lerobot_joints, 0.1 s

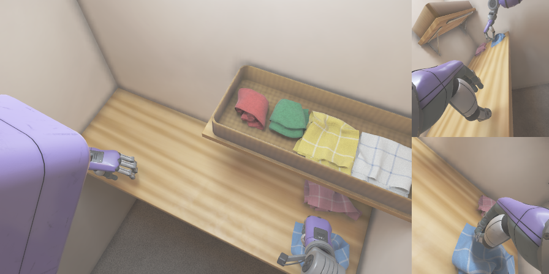R joints 14 23 13 100 34 -63 -16, 451 -345 845, 7 0 -100, 99 11 7, 0, tips 15 44 121, 20 54 124, 4 56 123, -12 57 122. L joints 8 39 1 108 84 -66 -60, 370 210 888, 12 -25 -96, -42 86 -28, 47, tips 15 -16 124, 21 -77 126, 4 -78 126, -13 -78 122. Torso joints 506. Base. Camera 183 -213 1748, 42 26 -87, 44 -90 -5
{"right_j1.pos": 13.6, "right_j2.pos": 23.4, "right_j3.pos": 12.7, "right_j4.pos": 100.2, "right_j5.pos": 33.8, "right_j6.pos": -63.0, "right_j7.pos": -15.6, "right_grip.pos": 0, "right_thumb_x.pos": 15.1, "right_thumb_y.pos": 44.5, "right_thumb_z.pos": 121.2, "right_index_x.pos": 20.5, "right_index_y.pos": 53.8, "right_index_z.pos": 123.7, "right_middle_x.pos": 4.1, "right_middle_y.pos": 56.1, "right_middle_z.pos": 123.2, "right_ring_x.pos": -12.4, "right_ring_y.pos": 57.3, "right_ring_z.pos": 121.7, "left_j1.pos": 7.6, "left_j2.pos": 39.4, "left_j3.pos": 0.6, "left_j4.pos": 107.9, "left_j5.pos": 83.7, "left_j6.pos": -66.0, "left_j7.pos": -60.4, "left_grip.pos": 49, "left_thumb_x.pos": 15.2, "left_thumb_y.pos": -15.8, "left_thumb_z.pos": 124.4, "left_index_x.pos": 21.0, "left_index_y.pos": -77.4, "left_index_z.pos": 125.5, "left_middle_x.pos": 3.9, "left_middle_y.pos": -77.9, "left_middle_z.pos": 125.6, "left_ring_x.pos": -13.0, "left_ring_y.pos": -78.4, "left_ring_z.pos": 121.9, "t1.pos": 505.5, "forward.pos": 0.0, "left.pos": 0.0, "turn_left.pos": 0.0}

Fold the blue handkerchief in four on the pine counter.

{"right_j1.pos": 13.6, "right_j2.pos": 23.4, "right_j3.pos": 12.7, "right_j4.pos": 100.0, "right_j5.pos": 33.8, "right_j6.pos": -62.8, "right_j7.pos": -15.7, "right_grip.pos": 4, "right_thumb_x.pos": 15.1, "right_thumb_y.pos": 38.5, "right_thumb_z.pos": 123.3, "right_index_x.pos": 20.5, "right_index_y.pos": 55.8, "right_index_z.pos": 124.7, "right_middle_x.pos": 4.1, "right_middle_y.pos": 58.2, "right_middle_z.pos": 125.3, "right_ring_x.pos": -12.5, "right_ring_y.pos": 57.7, "right_ring_z.pos": 121.7, "left_j1.pos": 7.6, "left_j2.pos": 39.4, "left_j3.pos": 0.6, "left_j4.pos": 107.9, "left_j5.pos": 83.7, "left_j6.pos": -66.0, "left_j7.pos": -60.4, "left_grip.pos": 49, "left_thumb_x.pos": 15.5, "left_thumb_y.pos": -15.8, "left_thumb_z.pos": 124.4, "left_index_x.pos": 21.0, "left_index_y.pos": -76.8, "left_index_z.pos": 125.5, "left_middle_x.pos": 4.0, "left_middle_y.pos": -77.3, "left_middle_z.pos": 125.6, "left_ring_x.pos": -13.0, "left_ring_y.pos": -78.6, "left_ring_z.pos": 121.9, "t1.pos": 505.5, "forward.pos": -0.2, "left.pos": 0.0, "turn_left.pos": 0.0}
